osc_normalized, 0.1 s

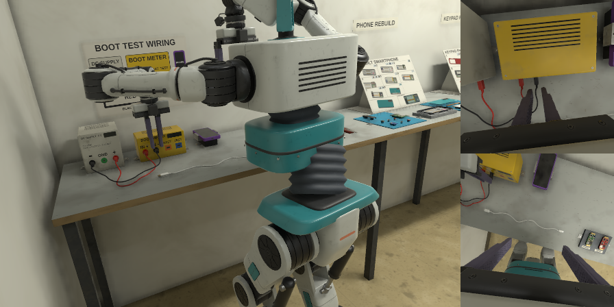R 305 9 298, 0 0 -100, 0 -100 0, 128. L 506 276 76, 2 -1 -100, -8 -100 0, 22. Base. Camera -615 603 424, 81 -47 -34, -52 -85 -8

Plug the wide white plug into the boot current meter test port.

[0.000, 0.000, 0.000, 0.000, 0.000, 0.000, -1.00, -0.055, 0.011, 0.008, 0.005, -0.002, 0.174, 0.60, -0.002, 0.000, 0.001]
